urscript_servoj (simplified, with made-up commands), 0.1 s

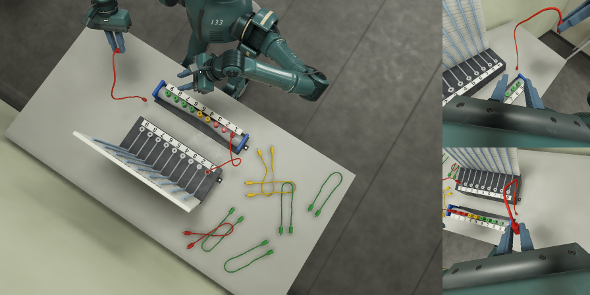R joints 145 35 -98 89 -58 89 33, 432 -115 357, 41 22 -88, 42 -90 -3, 15. L joints 134 57 -89 112 -58 63 9, 408 111 327, 44 -65 -62, -82 -57 1, 34. Torso joints 195. Base. Camera 615 403 1187, -11 -7 -99, -54 84 0
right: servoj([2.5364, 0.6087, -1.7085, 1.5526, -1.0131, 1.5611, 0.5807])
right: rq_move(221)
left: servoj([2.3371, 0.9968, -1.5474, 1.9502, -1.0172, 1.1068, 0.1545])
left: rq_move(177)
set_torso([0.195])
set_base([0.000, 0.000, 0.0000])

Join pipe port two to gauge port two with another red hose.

right: servoj([2.5450, 0.6085, -1.6127, 1.4715, -1.0178, 1.4869, 0.4373])
right: rq_move(255)
left: servoj([2.3365, 0.9980, -1.5479, 1.9521, -1.0180, 1.1056, 0.1549])
